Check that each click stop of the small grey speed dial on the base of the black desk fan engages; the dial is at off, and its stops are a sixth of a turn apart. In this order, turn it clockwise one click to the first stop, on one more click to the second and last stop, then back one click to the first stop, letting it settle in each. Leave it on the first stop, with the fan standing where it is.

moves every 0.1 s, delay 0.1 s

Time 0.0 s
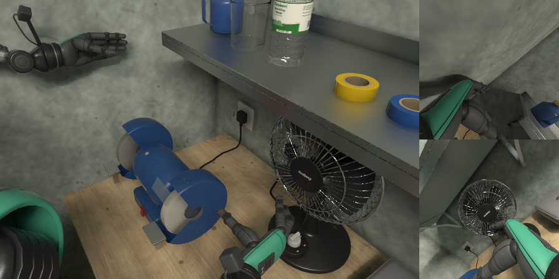C535 R521616360478506597597498522096t515488623i521606624m504606625r487607622l472604602e451626246 L442567451600508502502499400096t515512623i521394624m504394625r487393622l472396602e332536380

hold
Rm500498500
Ri498500500m500481499r500489501l500498501
Ri496500500m500456485r500458494l502476507
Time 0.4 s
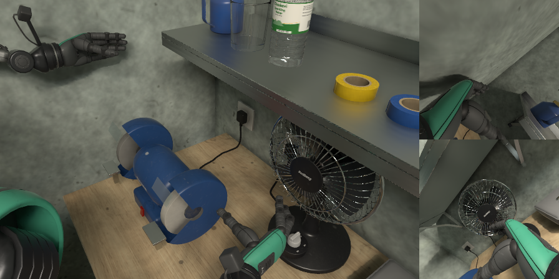C535 R521616360478506597597498522096t515488623i521606624m504605625r487607622l472604602e451626246 L442567451600508502502499400096t515512623i521394624m504394625r487393622l472396602e332536380

Ri495500500m502444462r502436467l506446496
Ri496500500m502457456r503447447l507438468
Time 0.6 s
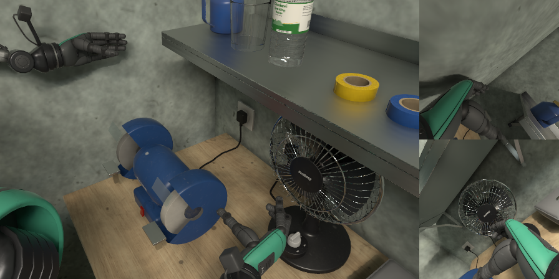C535 R521616360478506597597498522087t515488623i518605624m504574619r487580621l473591608e451626246 L442567451600508502502499400096t515512623i521394624m504394625r487393622l472396602e332536380

Rm502480467r502475452l504460454
Rl502486464
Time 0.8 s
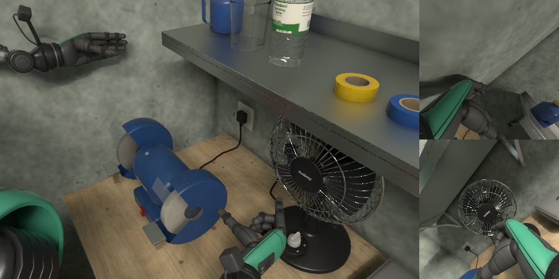C535 R521616360478506597597498522073t515488623i516605624m506546586r490540582l478542588e451626246 L442567451600508502502499400096t515512623i521394624m504394625r487393622l472396602e332536380

Rm500498493
Ri500497501m500500495r500500498l501501493
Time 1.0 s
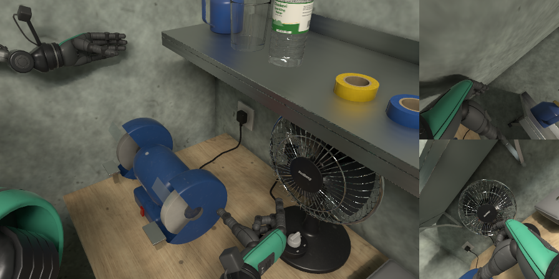C535 R521616360478506597597498522072t515488623i515605624m506543578r490540568l478538565e451626246 L442567451600508502502500400096t515512623i521394624m504394625r487393622l472396602e332536380

R503506500497500499500t500506501i500489501e502501501
R509515499493500499500t500511501i500484501e505502502
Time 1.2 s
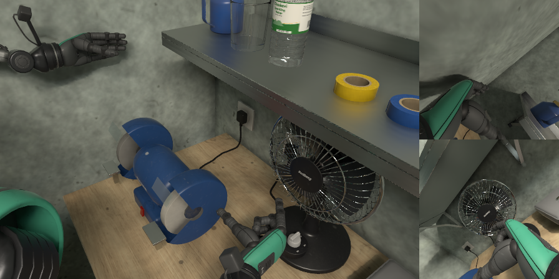C535 R521616360478507597597498522071t515488623i515604624m506543575r490540567l479539561e451626246 L442567451600508502502500400096t515512623i521394624m504394625r487393622l472396602e332536380

R516526499489501498500t500512501i500486500e508505505
R521536498484501497500t500513500i500488500e510511510
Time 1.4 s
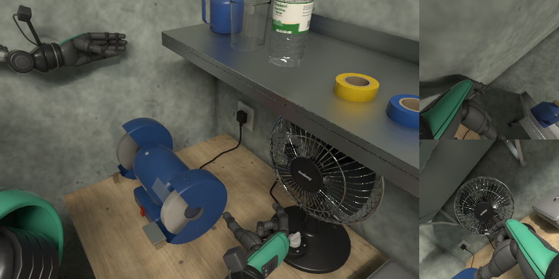C535 R523620359478513597597498522057t515496624i516592625m506543574r490540567l479539559e452626246 L442567451600508502502499400096t515512623i521394624m504394625r487393622l472396602e332536380

R524542497481500496500t500513500i500487500e512512511
R526543496481500497500t500513500i500488500e515511512
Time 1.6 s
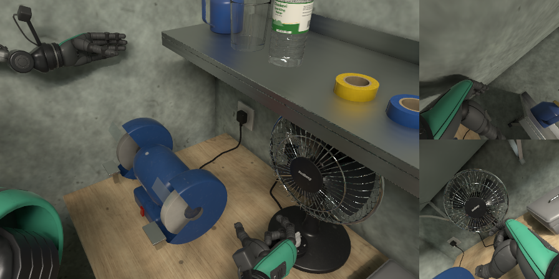C535 R528629359479525594597498522047t515503624i515585625m506543574r490540567l479539559e454629248 L442567451600508502502500400096t515512623i521394624m504394625r487393622l472396602e332536380

R526543496481500497500t500513500i500495500e519503508
R525543495480500496500t500501500i500499500r500500499
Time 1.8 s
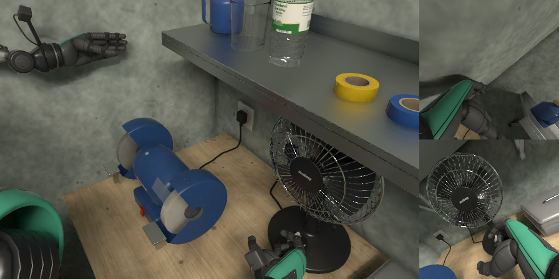C535 R533639358479538590597499523035t515511624i516577625m506543574r490540567l479539559e457631251 L442567451600508502502500400096t515512623i521394624m504394625r487393622l472396602e332536380

R523538494482500496500t500508499i500490499m500500499r500500498l500500499
R520532495485500497500t500499500i500498500m500500501r500500499l500499500
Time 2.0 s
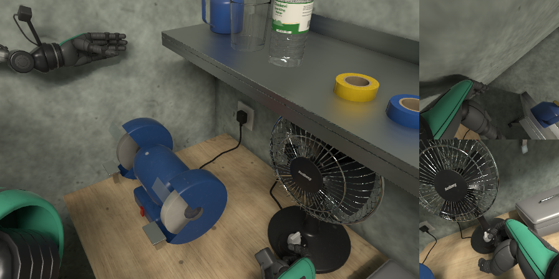C535 R539648357480551584597499523032t515514624i515577625m506543574r490540566l479539559e462630252 L442567451600508502502499400096t515512623i521394624m504394625r487393622l472396602e332536380

R515524496488500498500t500504500
R510517497491500499500m500500501r500500501l500500501
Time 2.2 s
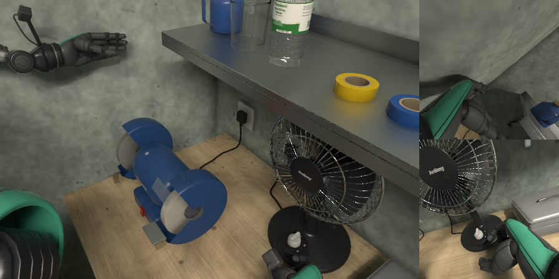C535 R543655356481559578597500524027t515516624i516573625m506543574r490540565l478539559e466629253 L442567451600508502502500400096t515512623i521394624m504394625r487393622l472396602e332536380

R506509498495500499500
R503503499
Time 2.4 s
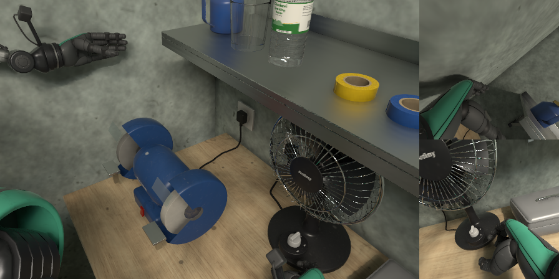C535 R545658355481564575597501524027t515517624i516575625m506543575r490540566l478539559e469628253 L442567451600508502502499400096t515512623i521394624m504394625r487393622l472396602e332536380

hold
hold
R500499501
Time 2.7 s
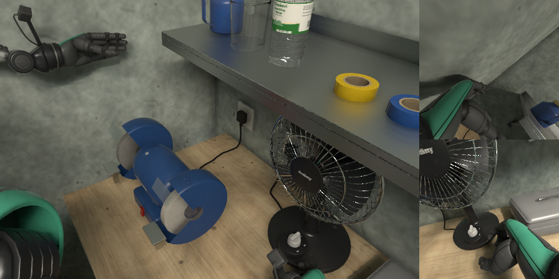C535 R545659355482564574597500524027t515517624i516575625m506543575r490540566l478539560e469628254 L442567451600508502502500400096t515512623i521394624m504394625r487393622l472396602e332536380

R506500507
R513500513
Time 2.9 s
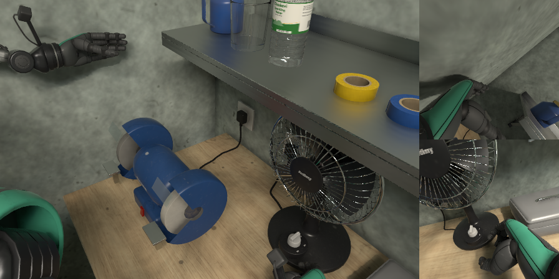C535 R545659355482564575597500524027t515517624i516575625m506543575r490540566l478539560e469628254 L442567451600508502502500400096t515512623i521394624m504394625r487393622l472396602e332536380

R516501518
R516502521
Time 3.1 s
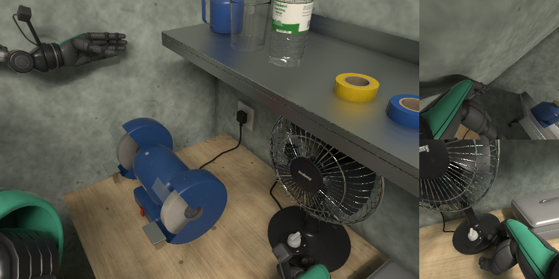C535 R549659358482564575597500524027t515517624i516575625m506543575r490540566l478539560e472628256 L442567451600508502502500400096t515512623i521394624m504394625r487393622l472396602e332536380

R513502524
R509502525
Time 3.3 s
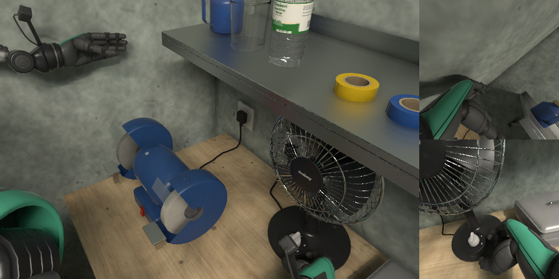C535 R552659363481564574597500524027t515517624i516575625m506543575r490540566l478539560e476629259 L442567451600508502502499400096t515512623i521394624m504394625r487393622l472396602e332536380

R504502523500500500500
R500501520e511500511
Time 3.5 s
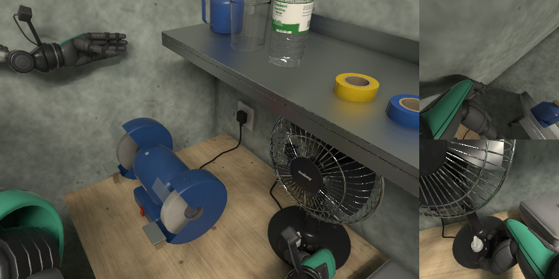C535 R553660369481564574597500524027t515517624i516575625m506543575r490540566l478539560e480630263 L442567451600508502502499400096t515512623i521394624m504394625r487393622l472396602e332536380

R498501516
R498501512
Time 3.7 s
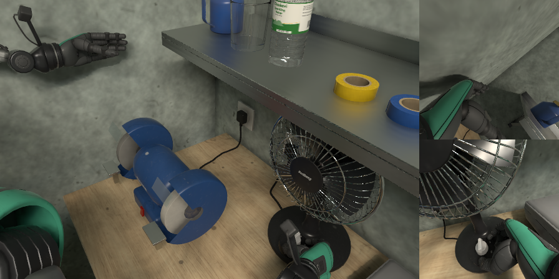C535 R553660373481564574597500524027t515517624i516575625m506543575r490540566l478539560e482630266 L442567451600508502502500400096t515512623i521394624m504394625r487393622l472396602e332536380

R498500508
R498500505
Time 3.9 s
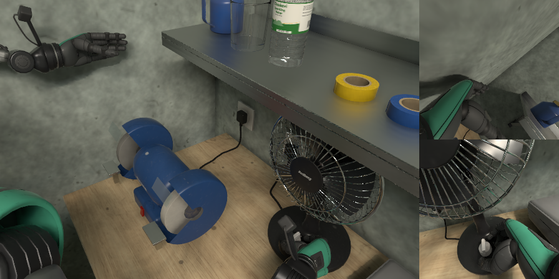C535 R553661375481564574597500524027t515517624i516575625m506543575r490540566l478539560e484630267 L442567451600508502502500400096t515512623i521394624m504394625r487393622l472396602e332536380

R499500502
hold
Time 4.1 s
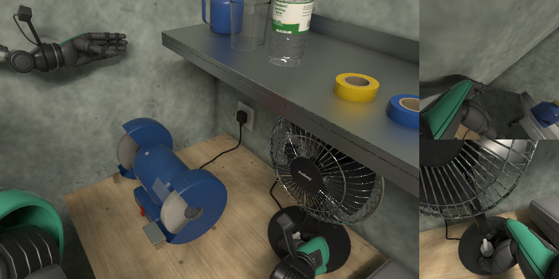C535 R552661376481564574597500524027t515517624i516575625m506543575r490540566l478539560e484631268 L442567451600508502502499400096t515512623i521394624m504394625r487393622l472396602e332536380

R500500500
hold
Rt500503500i500498500
R500498500t500509500i500493500
R499498500t500512500i500489500
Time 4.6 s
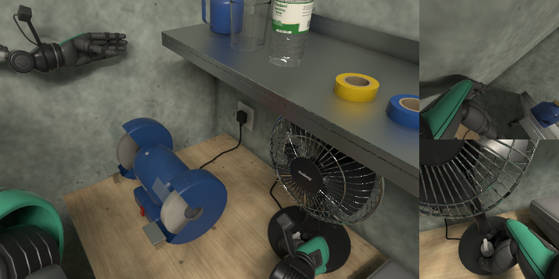C535 R553661376481564574597500524026t515518624i516575625m506543575r490540566l478539560e484631268 L442567451600508502502499400096t515512623i521394624m504394625r487393622l472396602e332536380

Rt500511500i500489500
Rt500501500i500498500
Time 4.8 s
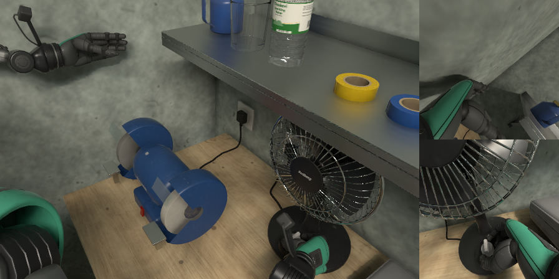C535 R552660376481564574597500524017t515524624i516570625m506543574r490540566l478539560e484631268 L442567451600508502502499400096t515512623i521394624m504394625r487393622l472396602e332536380

Rt500505498i500495498m500500498r500501498l501500498
R500500500500501500500t500510497i501490497m500500497r500500497
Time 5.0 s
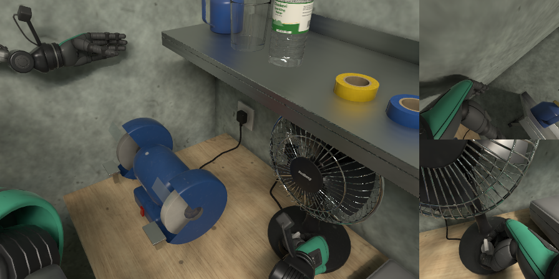C535 R552660376481564574597500524015t515526625i515568626m506543574r490540566l478539560e484631268 L442567451600508502502500400096t515512623i521394624m504394625r487393622l472396602e332536380

R498500499500507500500m500500497l501500497
R497500499500514500500t501513497i502488497m500500497r500500497
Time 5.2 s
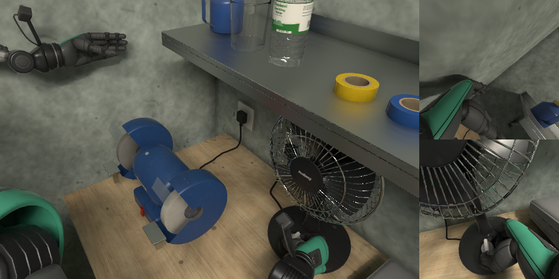C535 R552660376482564575597500523014t515526624i515567625m506543572r490540564l479539558e484631268 L442567451600508502502499400096t515512623i521394624m504394625r487393622l472396602e332536380

R497500499500518500500m500500497r500500497l501500497
R497500499500519500500t501511497m500500497
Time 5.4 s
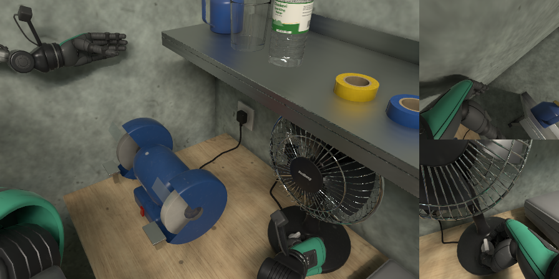C535 R552660376491564576599500511013t515527624i516567625m506543571r490540563l479539557e480635269 L442567451600508502502499400096t515512623i521394624m504394625r487393622l472396602e332536380

R497500500499519500500m500500497r500500497l501501498
R497500500499519500500m500500497l500500498e477525523
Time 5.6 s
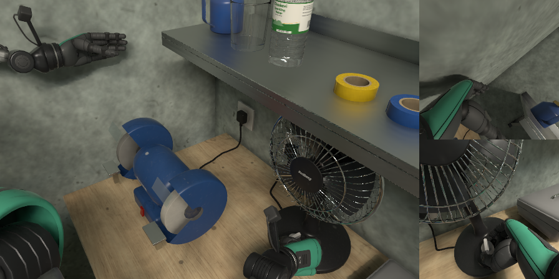C535 R552660376502564577600500497013t516528624i516567625m506543569r490540561l479539555e474642273 L442567451600508502502499400096t515512623i521394624m504394625r487393622l472396602e332536380

R496500500500520500500
R496500500500519500500m500500497r500501497l500500498
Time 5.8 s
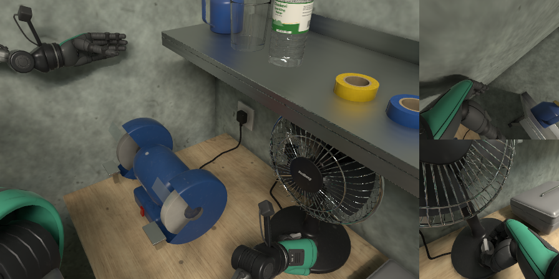C535 R552660376513564575599500483013t516528624i516567625m506544567r490540560l479540554e469647278 L442567451600508502502499400096t515512623i521394624m504394625r487393622l472396602e332536380

R496500500500519500500
R496500500499519500500e484514528
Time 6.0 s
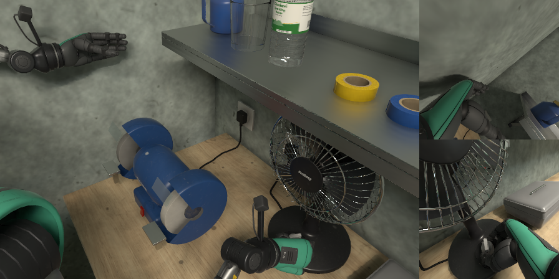C535 R552660376523564573595500469013t516528624i516568625m506544565r490540558l479540553e465652283 L442567451600508502502499400096t515512623i521394624m504394625r487393622l472396602e332536380

R496500501499519500500m500501498r500501499l500501499e487511528
R496500501499519500500e489509528
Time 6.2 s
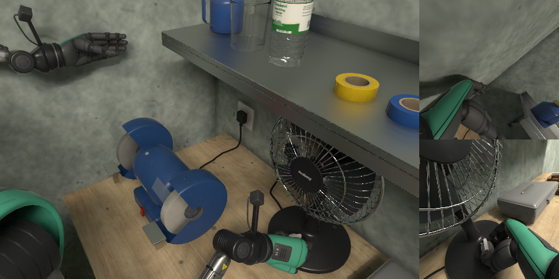C535 R552660376533564569590500456013t516528624i516568625m506544565r490541557l479540552e461655289 L442567451600508502502499400096t515512623i521394624m504394625r487393622l472396602e332536380

R496500501500519500500e496505524
R497500501500518500500t500510498m500501499r499501499l500501499e503501518
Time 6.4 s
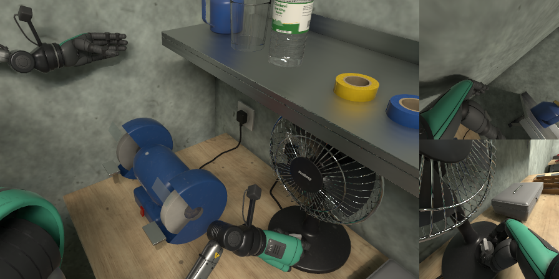C535 R552660376543564564583500444013t516528624i516568625m506544563r490541557l478541552e459657295 L442567451600508502502499400096t515512623i521394624m504394625r487393622l472396602e332536380

R497500501499515500500
R497499501499511500500
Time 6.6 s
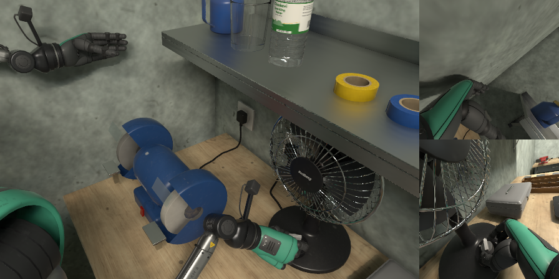C535 R552660376551564558575500434014t516528624i516568625m506545563r490542557l478541551e459657299 L442567451600508502502499400096t515512623i521394624m504394625r487393622l472396602e332536380

hold
hold
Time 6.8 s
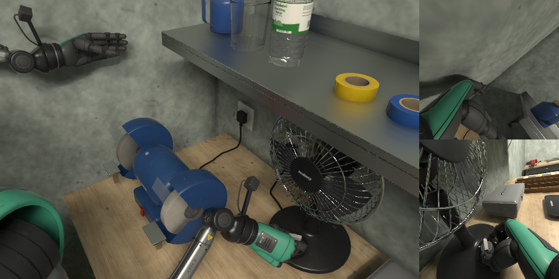C535 R551660376555564554570500428014t516528624i516568625m506545563r490542556l478542551e459658303 L442567451600508502502499400096t515512623i521394624m504394625r487393622l472396602e332536380

R499500499500500500500
hold
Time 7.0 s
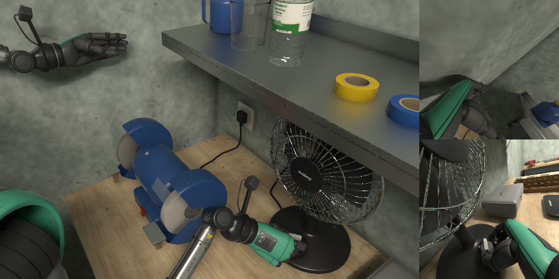C535 R551660376555564554570500428014t516528624i516568625m506545563r490542556l478542551e459658304 L442567451600508502502499400096t515512623i521394624m504394625r487393622l472396602e332536380

hold
hold
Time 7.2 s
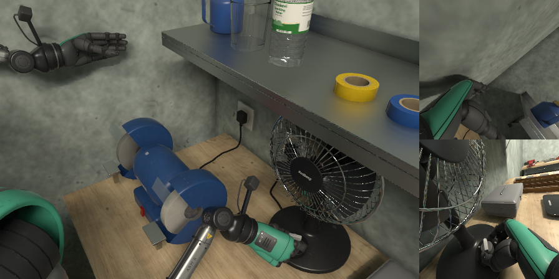C535 R551660376555564553569500428014t516528624i516568625m506545563r490542556l478542551e458658304 L442567451600508502502499400096t515512623i521394624m504394625r487393622l472396602e332536380

R498500500
hold
